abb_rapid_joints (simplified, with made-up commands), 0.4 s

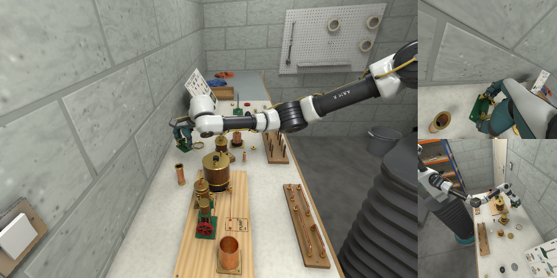R joints 24 48 69 4 -82 67, 425 -698 151, 1 -10 -99, 12 -99 10, 51, tips 15 13 125, 24 79 125, 6 79 125, -10 42 56, -22 42 51. Torso joints 450. Base. Camera 701 -40 592, -44 -73 -52, -84 54 -6
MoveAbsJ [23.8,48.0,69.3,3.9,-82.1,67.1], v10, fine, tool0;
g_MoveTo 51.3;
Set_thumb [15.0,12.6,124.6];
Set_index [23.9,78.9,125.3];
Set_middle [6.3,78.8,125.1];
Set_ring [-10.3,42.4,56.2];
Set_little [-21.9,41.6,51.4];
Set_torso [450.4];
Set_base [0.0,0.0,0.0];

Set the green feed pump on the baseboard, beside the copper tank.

MoveAbsJ [19.7,49.4,79.9,6.6,-88.1,68.3], v150, fine, tool0;
g_MoveTo 36.9;
Set_thumb [16.3,36.1,120.5];
Set_index [24.1,67.2,123.4];
Set_middle [5.6,66.3,122.2];
Set_ring [-10.6,42.3,55.8];
Set_little [-21.2,40.7,52.2];
Set_base [0.0,-0.1,0.0];
